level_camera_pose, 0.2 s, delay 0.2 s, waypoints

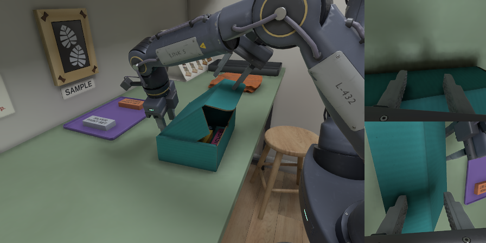R 113 178 616, -49 85 20, -79 -53 31, 50. L -54 308 620, 14 94 31, 35 -34 87, 50. Base. Camera 371, -2 44 90, 100 4 0
R528544404451585520421447531050 L487577405514594531535466587050 B500500500

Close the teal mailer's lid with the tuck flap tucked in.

R528548404451585520421447531050 L487577405513594532535466587050
